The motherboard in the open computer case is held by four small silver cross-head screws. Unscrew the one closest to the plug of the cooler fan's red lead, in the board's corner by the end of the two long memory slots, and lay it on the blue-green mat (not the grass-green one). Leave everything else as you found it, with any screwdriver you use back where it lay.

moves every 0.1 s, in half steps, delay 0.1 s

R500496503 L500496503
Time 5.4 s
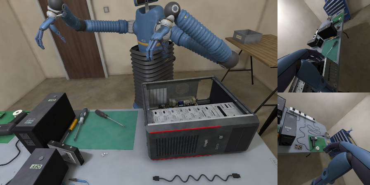C534 R360552489500600500424500435116t515473639i523611642m506611642r489611637e359545619 L519575460500600500576500565116t515527639i523389642m506389642r489388637e633598478

R501492504 L500492503
R501482504e504480499 L501484504e497498500
R501470504e508460503 L501472504e494490500
R503456506499500501500e510448505 L501462504499500501500e496478501
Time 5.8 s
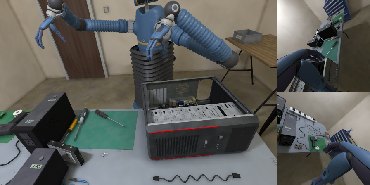C534 R359549489500600500424500435116t515473639i523611642m506611642r489611637e360540620 L519572460500600500576500565116t515527639i523389642m506389642r489388637e632596478

R503456506e510446502 L503458506e499470501
R501452504e513446499 L501450504e499460499
R500450503e513446496 L500448503e499456499
R500456503e511452498 L500456503e499462501
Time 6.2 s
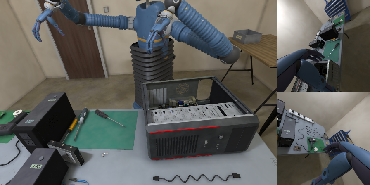C534 R360538490499600500424500435116t515473639i523611642m506611642r489611637e362527622 L520562460500600500576501565116t515527639i523389642m506389642r489388637e632587478

R500460503e509456497 L500460503e500468503
R500460503e510454496 L500458503e500466503
R500456503e510452496 L500454503e500462503
R500456503e510452496 L500454503e500462503
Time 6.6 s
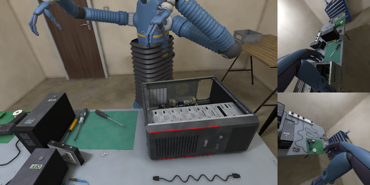C534 R360530490499600500424500435116t515473639i523611642m506611642r489611637e364517623 L520554460500600500576500565116t515527639i523389642m506389642r489388637e632579478

R500454503e510450496 L500454503e500460503
R498454504e510452496 L500454503e500460503
R498454504e510452496 L500452503e499460501
R500456503e509454495 L500454503e499462501
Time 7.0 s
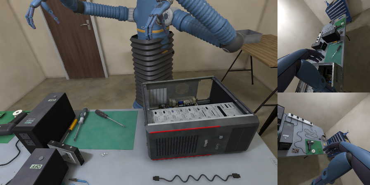C534 R360520490499600500424500435116t515473639i523611642m506611642r489611637e365506624 L520544460500600500576500565116t515527639i523389642m506389642r489388637e632569478

R500458503e509456495 L500456503e500462503
R500460503e509458495 L500458503e500464503
R500460503e506460495 L500460503e499466501
R501460504e507460493 L498460504e499466501
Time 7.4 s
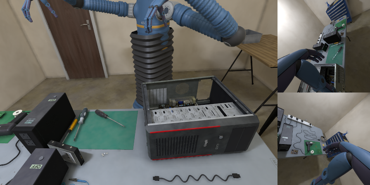C534 R360512490499600500424500435116t515473639i523611642m506611642r489611637e366496624 L520536460500600500576500565116t515527639i523389642m506389642r489388637e632560479

R500460503e506460495 L498458504e499466501
R498458504e507456493 L501456504e499464501
R498462504e507460493 L501460504e499470501
R500466506e504466493 L500466503e497474503
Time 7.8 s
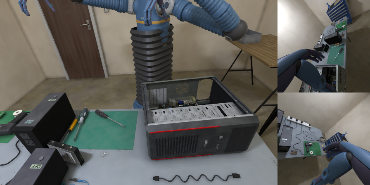C534 R360504490499600500424500435116t515473639i523611642m506611642r489611637e367486625 L520528460500600500576500565116t515527639i523389642m506389642r489388637e632552479

R500462503e506462492 L500460503e496468501
R500456503e506456492 L500456503e497464500
R501462504e506460492 L500462503e496470501
R501466504e504464493 L500466503e496474501
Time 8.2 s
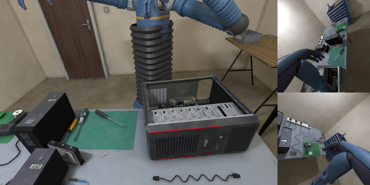C534 R360497489499600500424500435116t515473639i523611642m506611642r489611637e367478625 L519520460500600500576500565116t515527639i523389642m506389642r489388637e632545479

R500470503e503466492 L500468503e494480503
R498480504e503474492 L501478504e494490503
R498490504e502486490 Le497498503
L500498506
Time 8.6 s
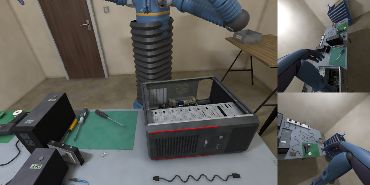C534 R359493489499600500424500435116t515473639i523611642m506611642r489611637e367472626 L520516460500600500576500565116t515527639i523389642m506389642r489388637e631542479

hold
hold
hold
hold
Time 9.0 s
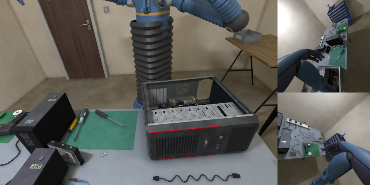C534 R359493489499600500424500435116t515473639i523611642m506611642r489611637e367472626 L519516460500600500576500565116t515527639i523389642m506389642r489388637e631542479

Lr500501500
L500494503r499518501
Lr499557486
Li501500500r501576451
Lr503554439
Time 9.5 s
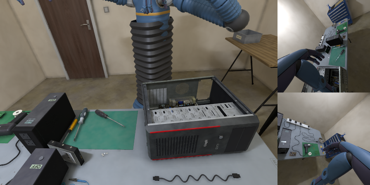C534 R359493489499600500424500435116t515473639i523611642m506611642r489611637e367472626 L519516460500600500576500565116t515527639i523389642m506389642r488431631e631542479

Lr503521455
Lr501503483
Lr500501492
L500496503t500499500i500501500m500501500r500500494
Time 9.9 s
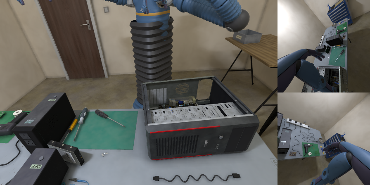C534 R359493489499600500424500435116t515473639i523611642m506611642r489611637e367472626 L519516460500600500576500565116t515527639i524389642m506389642r491469576e631542479

L497510491500502503500t500496502i500505500m500505500
L495530480498506507500t500493503i500508500m500508500
L491556464494510514500t500490502i500510500m500510500
L487574454491512520500t500490501i500510500m500511500
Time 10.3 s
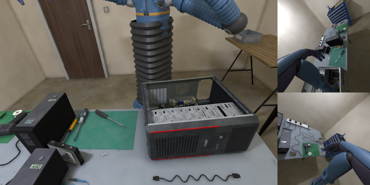C534 R359493489499600500424500435116t515473639i523611642m506611642r489611637e367472626 L518521456496600499578504562111t515522641i524396642m506396642r491469570e629554483

L484586454489512521500t500492502i500511500m500511500
L479588460488510519500t500490500i500511500m500511500
L474590467485508519500t500489500i500511500m500511500
L467590471482506519500t500489500i500510500m500511500
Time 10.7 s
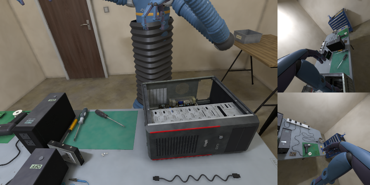C534 R359493489499600500424500435116t515473639i523611642m506611642r489611637e367472626 L514540446481598492581520555083t515508643i524410642m506410642r491469570e625580496

L461588476483502516500i500510500m500511500
L455586479484500515500i500510500m500506500
L450586481484498515500t500494499i500505500m500505500e465578565
L442584485483496514500t500495500i500504500m500504500e458574561
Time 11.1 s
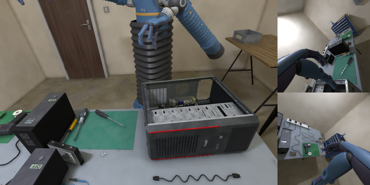C534 R359493490499600500424500435116t515473639i523611642m506611642r489611637e367472626 L504559439469593482579536550064t515501643i524423642m506421642r491469570e619598510

L437580488484494509500t500496500e453566552
L432576489486492508500t500496500
L427572492487490507500t500499500
L425568493489490502500t500496501i500503500m500502500r500499499
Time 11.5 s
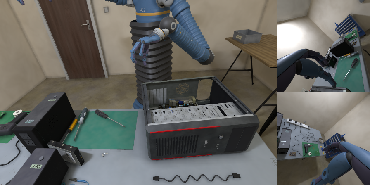C534 R359493489499600500424500435116t515473639i523611642m506611642r489611637e367472626 L490577435464588470573547549054t515495644i524425642m506425642r491469570e608610520

L421566492492488500500t500498500i499500500m501500500r500499500
L417562493493486498500i500499500r500500501
L411556493496486496500m500499500
L410550492497484491500e386536516
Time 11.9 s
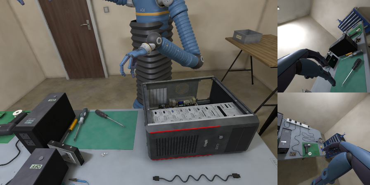C534 R359493489499600500424500435116t515473639i523611642m506611642r489611637e367472626 L473592433467587462569549553052t515492644i524425642m507425642r491468571e590619525

L407546489500484489500e378528510
L403542487503484489500
L400536487508484485500
L400534487512482481500
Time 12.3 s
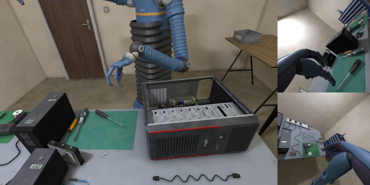C534 R359493489499600500424500435116t515473639i523611642m506611642r489611637e367471625 L453603430479590461566542562052t515492644i524425642m506425642r491469571e564623526

L403532484518484478500
L409530484522486477500
L421528486523488475500
L437530488525490477500
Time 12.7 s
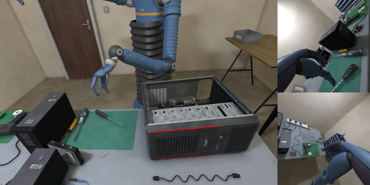C534 R359493489499600500424500435116t515473639i523611642m506611642r489611637e368471625 L434611426499596473564522574052t515492644i524425642m506425642r491469571e538618520

L455534490526492478500
L469538493525492480500
L485542495517496486500
L494542500506498495500
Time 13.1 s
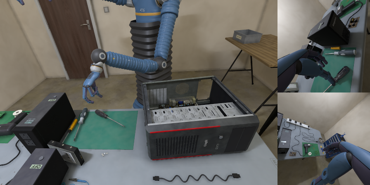C534 R359493489499600500424500435116t515473639i523611642m506611642r489611637e368471626 L426620425516598491560497580052t515492644i524425642m506425642r491469571e524611515

L501528504
hold
L501496501
hold
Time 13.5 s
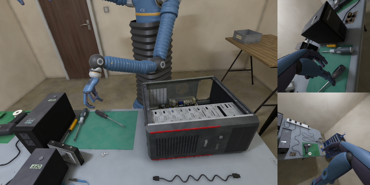C534 R359493490499600500424500435116t515473639i523611642m506611642r489611637e368471626 L426626425517598493560496580052t515492644i524425642m506425642r491469571e525612516

hold
hold
R501496504 L500494503
L501490504
hold
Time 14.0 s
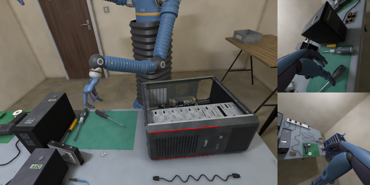C534 R359493489499600500424500435116t515473639i523611642m506611642r489611637e368471626 L426625425517598493560496580052t515492644i524425642m506425642r491469571e525612516

hold
hold
L497526500
L494556500
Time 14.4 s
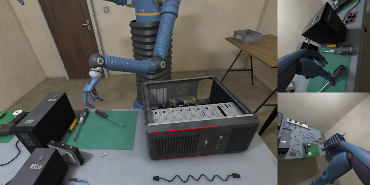C534 R359493489499600500424500435116t515473639i523611642m506611642r489611637e368471626 L425627425517598492560496580052t515492644i524425642m506425642r491469571e525612517

L494572500
L493566498500498503500
L496548501e504502502
L499528501499500501500e510498490
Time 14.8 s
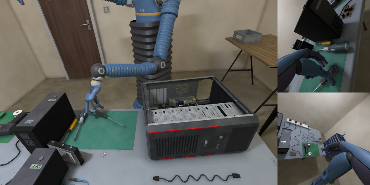C534 R359493489499600500424500435116t515473639i523611642m506611642r489611637e367471626 L424642425516598493559496580052t516492644i524425642m506425642r491469571e526614519

L501514501e507496490
L501510501
L500508503
L500508503
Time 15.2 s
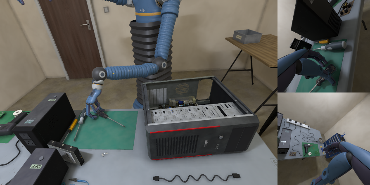C534 R359493489499600500424500435116t515473639i523611642m506611642r489611637e368471626 L424645424516598493560497580052t515492644i524425642m506425642r491469571e528614518

L500504503
Lt499501500
hold
hold
L500498503
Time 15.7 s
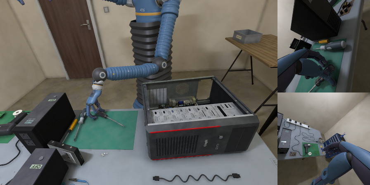C534 R359493490499600500424500435116t515473639i523611642m506611642r489611637e368471625 L424646424515599492560497580053t515493644i524425642m506425642r491469571e528614518

L500496503i500501501m500502500
Li500505500m500505500
Li500508500m500508500
Li500511500m500510500
Lt500499500i500504500m501500500
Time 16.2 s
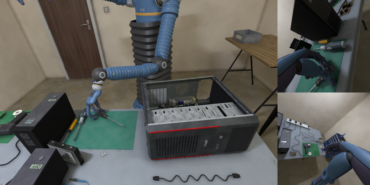C534 R359493489499600500424500435116t515473639i523611642m506611642r489611637e367471626 L424645424515598492560497580047t515493644i524431642m506432642r491469571e528614518

Lt501491501i500502499m500502499r500500498
Lt501489502i500501499m500502499r500499497
Lt500492501m500503499r500499497
L501496501t500494501i500502500m500503500r500499497
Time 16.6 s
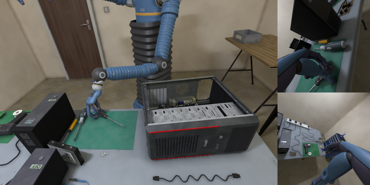C534 R359493490499600500424500435116t515473639i523611642m506611642r489611637e367471626 L424645424516598493560497580035t515486645i524435641m506435641r491468569e528614518

Lt500496500
Li500502500m500503500
Lt500495500i500503500m500504499
Lt501493500r500500499
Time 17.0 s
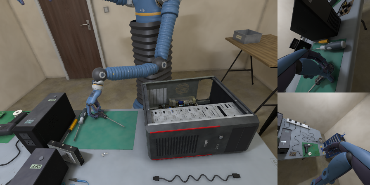C534 R359493490499600500424500435116t515473639i523611642m506611642r489611637e367471626 L424645424516598493560497580033t515484645i524436642m506436642r491467566e528614518

Lt501491500i499504499m500505498
Lt501490501i499505499m500506498r500500499
Lt501489501i499506499m499507498r500500499
Lt501488500i499506498m499508497
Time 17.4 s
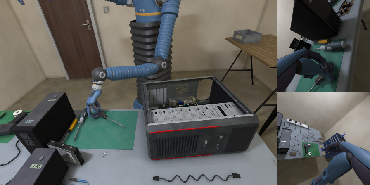C534 R359493490499600500424500435116t515473639i523611642m506611642r489611637e367471626 L424645424516598493560497580031t515482645i524437642m507436642r491467565e528614518

Lt501488500i499507498r500500499
Lt501486500m500509496r500499499
hold
Lt501484500i499508497m500510496r500499498
Lt501483501i499509497
